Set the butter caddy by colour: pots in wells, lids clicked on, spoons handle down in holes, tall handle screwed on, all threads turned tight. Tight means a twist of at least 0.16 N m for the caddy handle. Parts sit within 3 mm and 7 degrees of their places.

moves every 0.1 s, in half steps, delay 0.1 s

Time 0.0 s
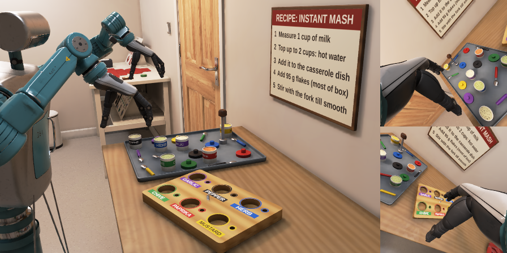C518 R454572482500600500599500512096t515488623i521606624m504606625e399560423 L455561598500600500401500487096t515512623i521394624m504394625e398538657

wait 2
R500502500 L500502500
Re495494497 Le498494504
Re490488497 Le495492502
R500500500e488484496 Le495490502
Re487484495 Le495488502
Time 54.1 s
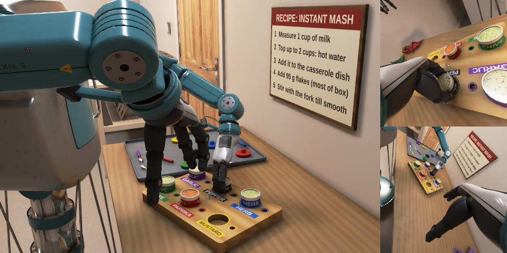C518 R493558368500600500548500588096t515488623i521606624m504606625e414511342 L517621487500600501522499597043t516482624i524423625m506424625e473546548

Li501499500m500499500
Lt500501500i501498500m500498500
Lt500502500i500498500m500498500
Lt500506500i500495500m500495500
Lt499507500i500495500m500494500
hold
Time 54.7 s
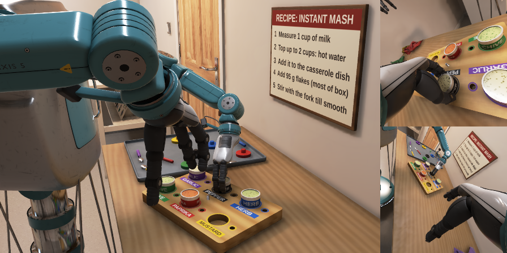C518 R493558368500600500548500588096t515488623i521606624m504606625e414511342 L517621487500600501522499597056t516488625i524417625m506418625e473546548

hold
L500494500502498501500
L499464502502492501500
L499430506500482500500
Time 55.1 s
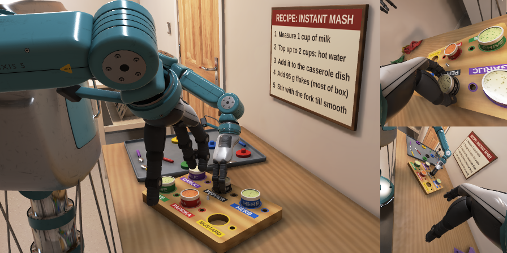C518 R493559367500600500548500588096t515488623i521606624m504606625e414511342 L517619487500600501520499598060t515491625i524416625m506416625e474544550

L494406526501464498500e499432596
L483398547500448500500e486414616
L474404570497442501500
L468416585497440501500
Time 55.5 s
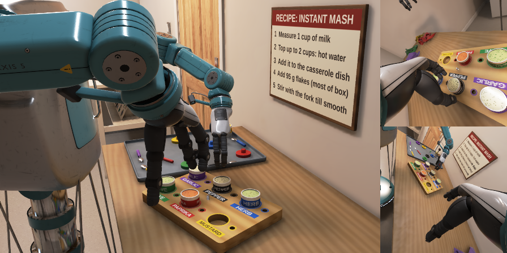C518 R493558368500600500548500588096t515488623i521606624m504606625e414511342 L515598497501600502487498599060t515491625i524416625m506416625e471528573

L467432597499440502500
L469444605499440502500i499499500m500499500
L473454612498440504500
L477462616499440502500
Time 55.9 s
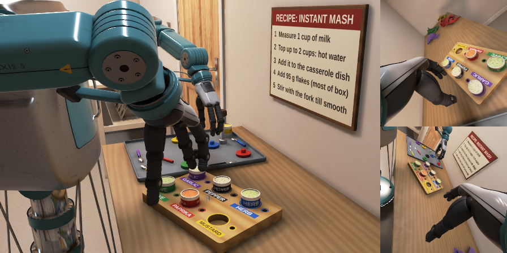C518 R493559368500600500548500588096t515488623i521606624m504606625e414511342 L508586519500600501445499584061t515491625i524415625m506415625e455517595

L484472620499440502500e409480564
L490478622499440502500
L496486623501440503500
L502490624502440501500
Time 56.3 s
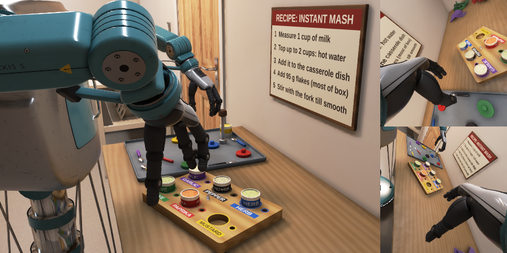C518 R493558368500600500548500588096t515488623i521606624m504606625e414511342 L506581545499600500415499552061t515491625i523415625m506415625e436515607

L509496623502440501500
L516502624500440500500t500501500
L523508624500440500500
L528514622502440501500
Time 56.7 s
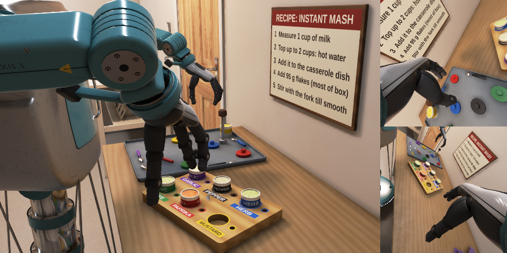C518 R493558368500600500548500588096t515488623i521606624m504606625e414511342 L510581571499600499401499510062t515492625i523415625m506415625e425515611

L534522618503440499500
L541528615503440499500i500499500m500499500e523502494
L545538610503440499500e539502489
L550542606501440498500
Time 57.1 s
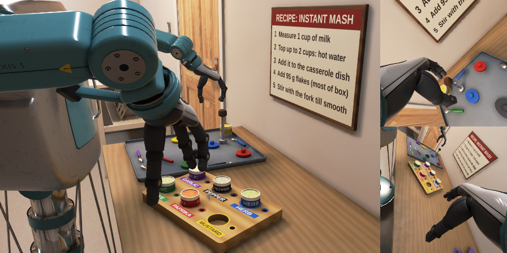C518 R493558368500600500548500588096t515488623i521606624m504606625e414511342 L518586596499600500406499466063t515492625i523414625m506414625e429516610

L549556599501440498500
L549568590503442499500
L543584571503442499500
L536592552503446499500
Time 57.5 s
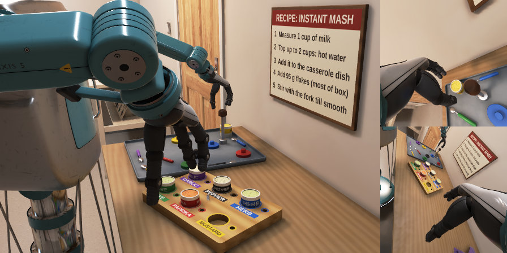C518 R493558368500600500548500588096t515488623i521606624m504606625e414511342 L528600615500600499429499429063t515492625i523414625m507414625e444522603

L521584529503460499500
L509566509503476499500
L503536499501488498500
L501514498500496500500
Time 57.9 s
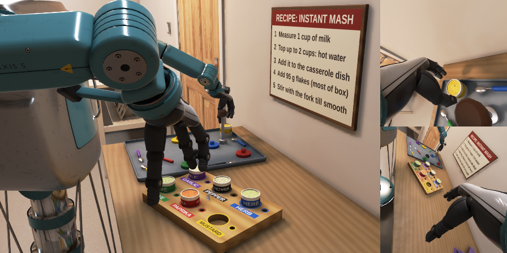C518 R493558368500600500548500588096t515488623i521606624m504606625e414511342 L531614619500600500446500416063t515492625i523414625m507414625e453531595

hold
hold
L501500498
hold
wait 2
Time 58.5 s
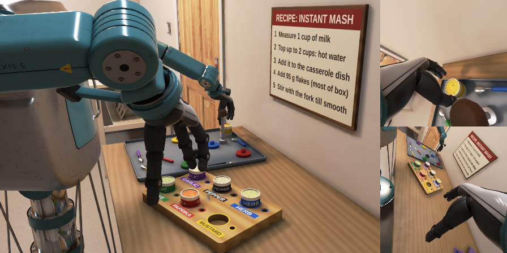C518 R493558368500600500548500588096t515488623i521606624m504606625e414511342 L531614619500600500446500416063t515492625i523414625m507414625e453531594

L503522499e511508488
L504544497501502498500t500498500i500502500m500503500e518522478
L502546496t500497500m500502500
L501534498t501491500i500505500m500505500
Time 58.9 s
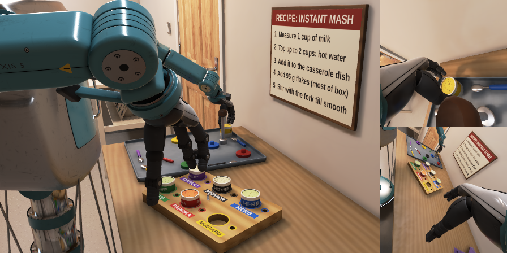C518 R493558367500600500548500588096t515488623i521606624m504606625e414511342 L532621619500600500445500416060t515491625i523416625m506416625e455535591

L500518500t500499500i500501500m500501500
hold
hold
Lt500498500i500503500m500503500
Lt500492500i500509500m500509500
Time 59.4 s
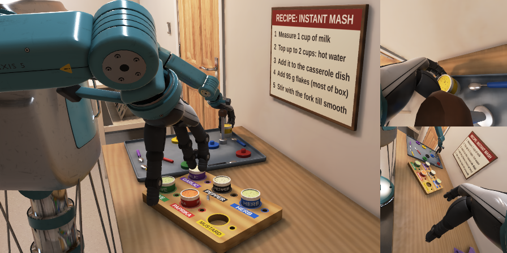C518 R493558368500600500548500588096t515488623i521606624m504606625e414511342 L532623619500600500445500416057t515489625i523417625m506417625e456537590

Lt500498500i500501500m500501500
Lt500492499i500504500m500504499
Lt500501500i500504500m500501500
Lm500500501
Lt500496500i500501500m500501500
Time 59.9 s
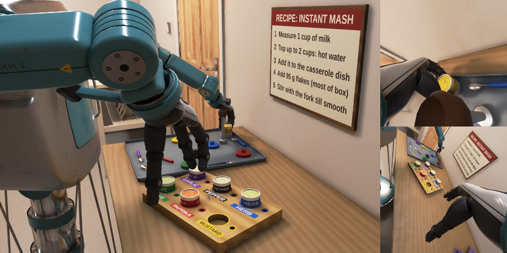C518 R493558368500600500548500588096t515488623i521606624m504606625e414511342 L532623619500600500445500416046t515485625i524424626m506423625e456536590

Lt501486498i500503499m500505498
Lt502478496i499507499m500509498
Li499509499m500509498
Lt501480496i499511498m500511498
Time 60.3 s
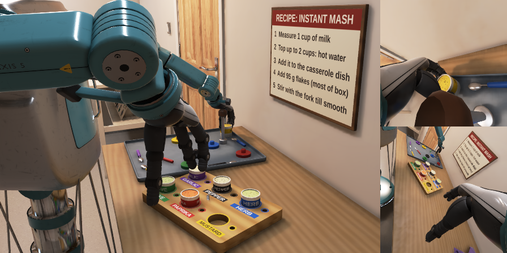C518 R493558368500600500548500588096t515488623i521606624m504606625e414511342 L532623619500600500445500416043t516481624i524424625m506423625e456536590

hold
hold
L500462500
L501420498
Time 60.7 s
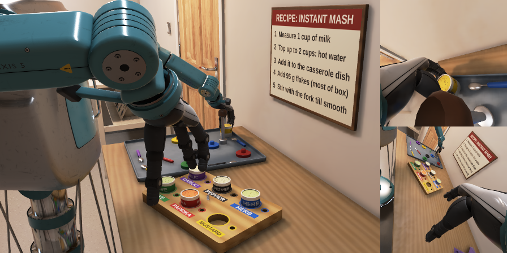C518 R493559368500600500548500588096t515488623i521606624m504606625e414511342 L531623618500600500445500416042t515482624i524424625m507424625e455535591

L501388494500508500500
L497376483499516502500e460430547
L497374467499520502500e457434541
L495382448499522502500e460442531
